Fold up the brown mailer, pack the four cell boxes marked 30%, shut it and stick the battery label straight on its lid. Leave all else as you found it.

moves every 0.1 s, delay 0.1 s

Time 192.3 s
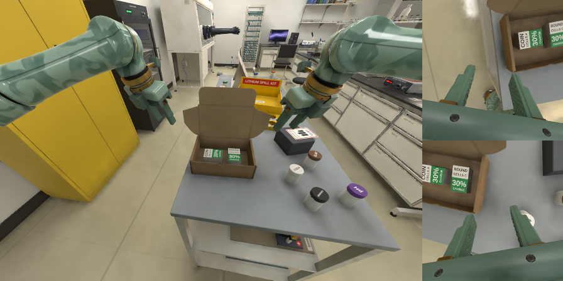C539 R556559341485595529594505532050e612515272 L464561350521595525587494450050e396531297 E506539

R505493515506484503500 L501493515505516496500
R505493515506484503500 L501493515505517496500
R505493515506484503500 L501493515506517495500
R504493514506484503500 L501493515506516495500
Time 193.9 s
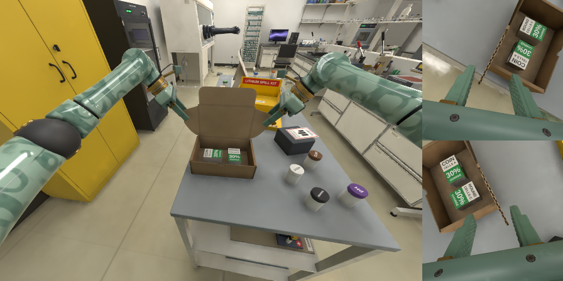C539 R553569367448583520537501593050e600536287 L476572375555583509518499402050e417547307 E506539

R500499499500500500497 L499499499500500500497
hold
R500499499500500500497 L500500500500500500497
R500499499 L500499499
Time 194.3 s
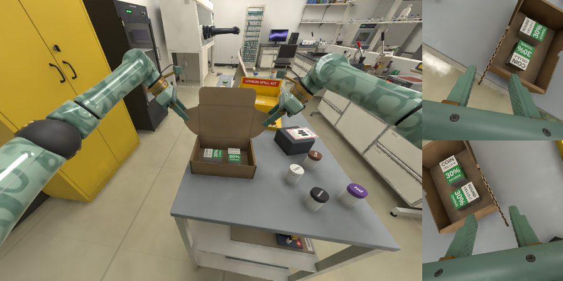C539 R552570367448583520537501593047e600537287 L476572375555583509517499402047e417547307 E506539

R500499499500501500497 L500499498500500500497
hold
R500499499500500500497 L500500500500500500497
hold
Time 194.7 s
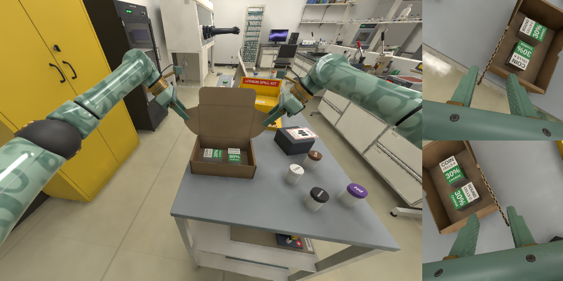C539 R552570367448583520537501593041e600537287 L476572375555583509517499402041e416547307 E506539

R500499500501500500497 L500499499501500500497
hold
R500500499500500500497 L499499499500500500497
hold
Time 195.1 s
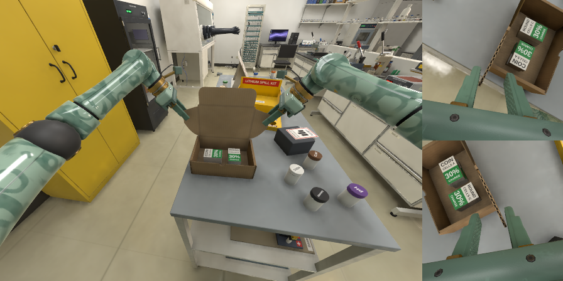C539 R552569367448583521537500593035e600537287 L476572375555583510517500402035e416548307 E506539

R500499499500500500497 L500499500500500500497
hold
R500499499500500500497 L500499499500500500497
hold
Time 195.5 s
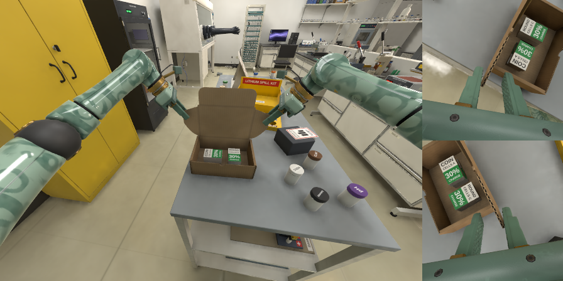C539 R553569367448583521537500593029e600537287 L476571375555583509517500402029e416547307 E506539

R499499499500500500497 L500500499500500500497
hold
R500499500500500500497 L500499499500500500497
hold
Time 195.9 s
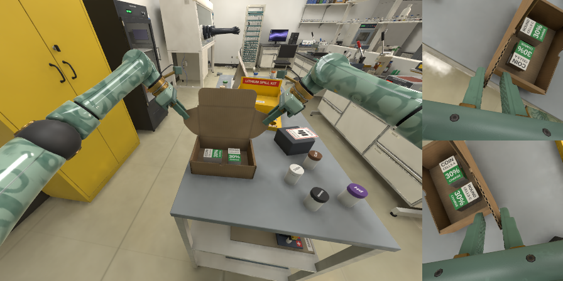C539 R552569367448583521537500593023e600537287 L476572375555583509517499402023e416547307 E506539

R500500499500500500497 L500499499500500500497
hold
R500499499500500500497 L500499499500500500497
hold
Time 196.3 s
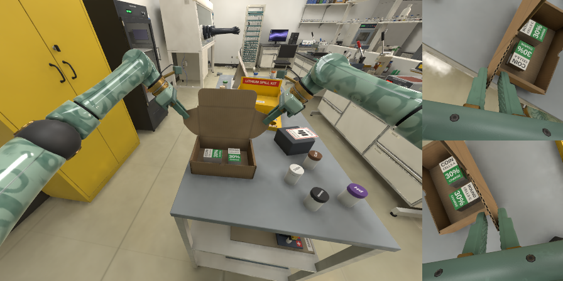C539 R552570367448583521537500593017e600537287 L476572375555583509517499402017e416547307 E506539

R500499499500500500497 L500499499500500500497
hold
R500499499500500500497 L500500500500500500497
hold
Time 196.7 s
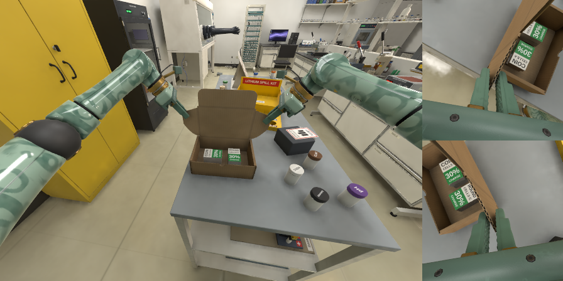C539 R552569367448583520537501593011e600537287 L476571375555583509517499402011e416547307 E506539

R500500500500500500497 L499500499500499500497
hold
hold
L499500500
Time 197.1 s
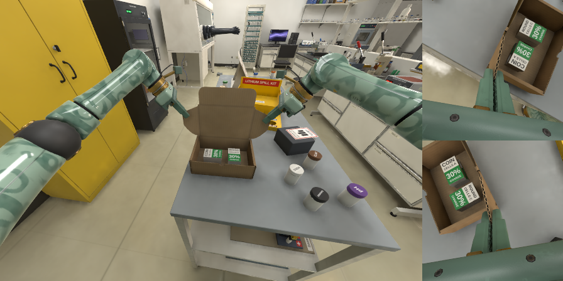C539 R552569367448583520537501593002e600537288 L477571375556583509518499402002e416548308 E506539

hold
R501500499500500499506
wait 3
R499500497500509500500 L499500497500492501500
R498500494500516500500 L500500494500484501500
R497500492500518500500 L501500492500481501500
